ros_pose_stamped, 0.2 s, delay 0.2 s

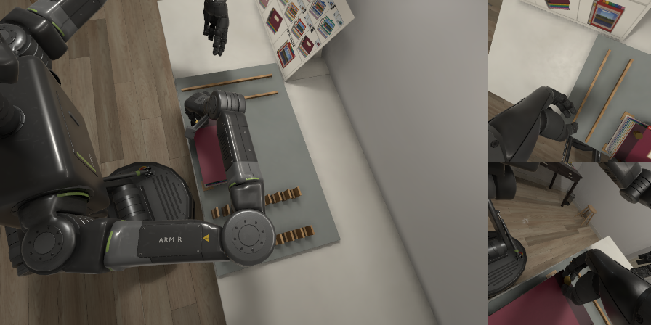R 383 23 881, 1 -1 -100, -34 94 -2, 11, tips 15 33 124, 24 59 125, 7 59 125, -10 40 61, -21 40 55. L 519 200 948, -44 -59 -67, -42 -53 74, 15, tips 15 -32 125, 24 -62 126, 6 -62 126, -10 -41 66, -21 -40 59. Base. Camera 292 -346 1592, 22 25 -94, 90 -42 9
right_pose: {position: {x: 0.3825, y: 0.0227, z: 0.8813}, orientation: {x: -0.175, y: 0.985, z: -0.008, w: 0.002}}
right_gripper: {position: 0.0113}
right_thumb: {thumb_x: 0.0147, thumb_y: 0.0330, thumb_z: 0.1237}
right_index: {index_x: 0.0237, index_y: 0.0594, index_z: 0.1254}
right_middle: {middle_x: 0.0065, middle_y: 0.0591, middle_z: 0.1246}
right_ring: {ring_x: -0.0101, ring_y: 0.0400, ring_z: 0.0606}
right_little: {little_x: -0.0214, little_y: 0.0399, little_z: 0.0548}
left_pose: {position: {x: 0.5190, y: 0.2002, z: 0.9480}, orientation: {x: 0.865, y: -0.299, z: -0.124, w: 0.385}}
left_gripper: {position: 0.0149}
left_thumb: {thumb_x: 0.0147, thumb_y: -0.0320, thumb_z: 0.1248}
left_index: {index_x: 0.0239, index_y: -0.0621, index_z: 0.1256}
left_middle: {middle_x: 0.0064, middle_y: -0.0617, middle_z: 0.1258}
left_ring: {ring_x: -0.0099, ring_y: -0.0406, ring_z: 0.0656}
left_little: {little_x: -0.0210, little_y: -0.0395, little_z: 0.0591}
base: {forward: 0.0000, left: 0.0000, turn_left: 0.000}

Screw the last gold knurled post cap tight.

right_pose: {position: {x: 0.3819, y: 0.0231, z: 0.8816}, orientation: {x: 0.120, y: 0.993, z: -0.004, w: -0.001}}
right_gripper: {position: 0.0000}
right_thumb: {thumb_x: 0.0168, thumb_y: 0.0433, thumb_z: 0.1206}
right_index: {index_x: 0.0222, index_y: 0.0521, index_z: 0.1234}
right_middle: {middle_x: 0.0060, middle_y: 0.0542, middle_z: 0.1226}
right_ring: {ring_x: -0.0100, ring_y: 0.0409, ring_z: 0.0572}
right_little: {little_x: -0.0215, little_y: 0.0411, little_z: 0.0521}
left_pose: {position: {x: 0.5194, y: 0.2004, z: 0.9474}, orientation: {x: 0.865, y: -0.298, z: -0.125, w: 0.384}}
left_gripper: {position: 0.0145}
left_thumb: {thumb_x: 0.0147, thumb_y: -0.0321, thumb_z: 0.1248}
left_index: {index_x: 0.0238, index_y: -0.0614, index_z: 0.1260}
left_middle: {middle_x: 0.0064, middle_y: -0.0615, middle_z: 0.1256}
left_ring: {ring_x: -0.0099, ring_y: -0.0406, ring_z: 0.0651}
left_little: {little_x: -0.0215, little_y: -0.0395, little_z: 0.0585}
base: {forward: 0.0000, left: -0.0001, turn_left: 0.000}
